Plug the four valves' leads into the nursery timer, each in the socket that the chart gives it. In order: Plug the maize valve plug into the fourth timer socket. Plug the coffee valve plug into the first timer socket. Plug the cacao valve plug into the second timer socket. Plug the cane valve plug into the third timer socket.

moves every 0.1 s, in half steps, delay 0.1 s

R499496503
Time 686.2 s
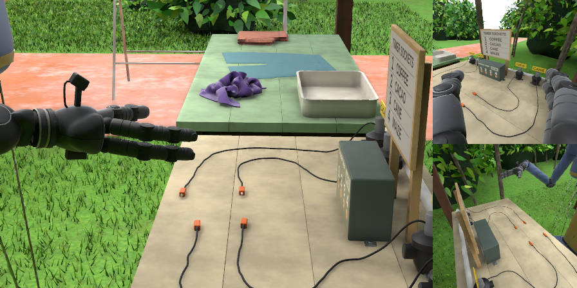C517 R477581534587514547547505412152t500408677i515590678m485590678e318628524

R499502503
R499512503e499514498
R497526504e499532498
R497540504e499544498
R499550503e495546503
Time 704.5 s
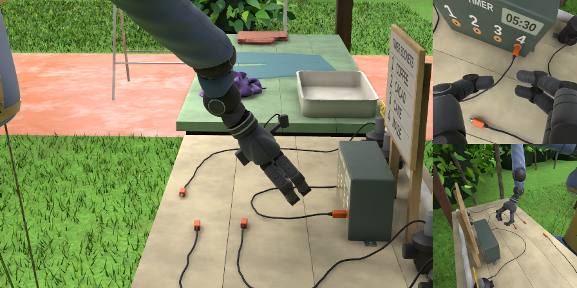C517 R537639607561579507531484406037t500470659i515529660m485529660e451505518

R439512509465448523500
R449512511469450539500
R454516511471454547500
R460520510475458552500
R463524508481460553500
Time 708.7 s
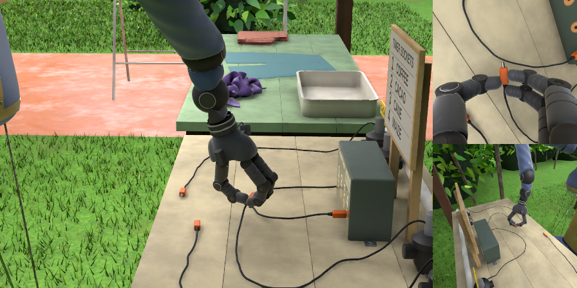C517 R520648620542590508573471438006t500483659i515512660m485511659e458497535

R537486553539542466500
R544490558541544483500
R549492562542546498500
R554494564538548512500e519556524
R556498563534548521500e521544541
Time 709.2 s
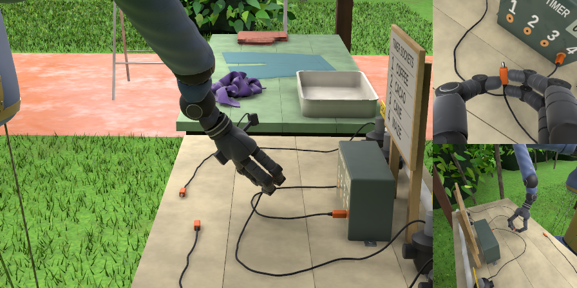C517 R532645634561578514536489407006t500483659i515512660m485511659e461513535

R558500562529548521500e527548556
R556504559524548519500e526550561
R552506547518542513500
R546510537513534507500
R537506523507520501500
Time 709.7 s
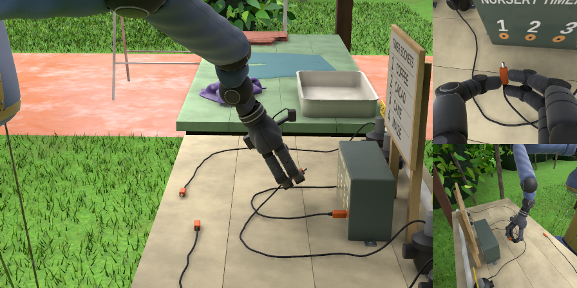C517 R547647648552585510495514401006t500483659i515512660m485511659e467523550

R523506513504510500500
R511500503
R504498503
hold
R499498503499500498500
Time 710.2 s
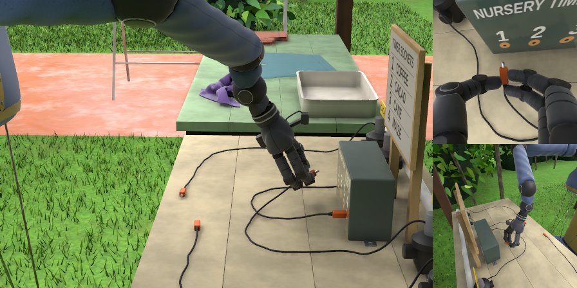C517 R552648650552585508488517402006t500483659i515512660m485511659e468526553

hold
hold
R501498502501500511500
R504500503502498521500
R508504503503498528500
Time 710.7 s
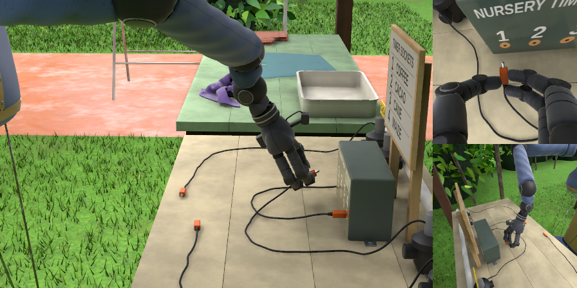C517 R552648650548587509487517402006t500483659i515512660m485511659e468526553

R510506502503498532500
R512504501504498534500
R512504501504498534500
R512504501504498534500t500515491i500487493m500489494
R513502502503498532500t500513493i500488494m500491495
